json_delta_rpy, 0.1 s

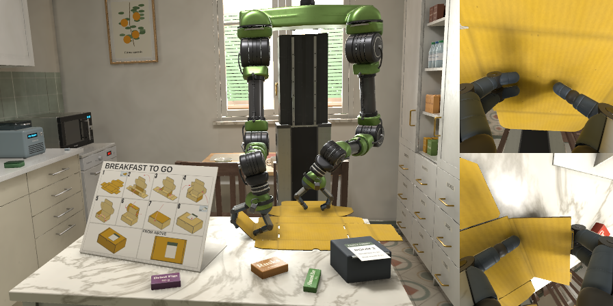R 509 -284 877, -9 -42 -90, -19 -88 43, 48, tips 0 -33 129, 12 32 131, -12 32 131. L 275 -14 866, 0 0 -100, -11 -99 0, 48, tips 0 33 129, 12 -32 131, -12 -32 131. Base. Camera 1800 -284 1381, -98 -3 -18, -3 100 -4

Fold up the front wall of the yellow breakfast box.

{"right": {"position": {"x": 0.8, "y": 0.7, "z": 3.4}, "rotation": {"roll": -4.7, "pitch": 1.1, "yaw": 0.0}}}
